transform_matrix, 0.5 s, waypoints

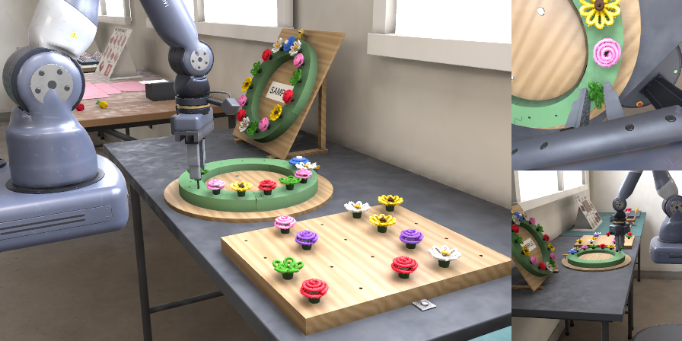R 331 33 72, 0 -1 -100, -59 -81 0, 22. Base. Camera -17 -1006 396, 40 87 -29, 91 -42 -2
matrix: 0.809 -0.588 0.001 0.331 -0.588 -0.809 -0.005 0.033 0.004 0.004 -1.000 0.072; gripper: 0.022
base: 0.000 0.000 0.000

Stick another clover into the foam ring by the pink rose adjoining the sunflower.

matrix: 0.809 -0.588 0.003 0.330 -0.588 -0.809 -0.005 0.032 0.005 0.003 -1.000 0.053; gripper: 0.017
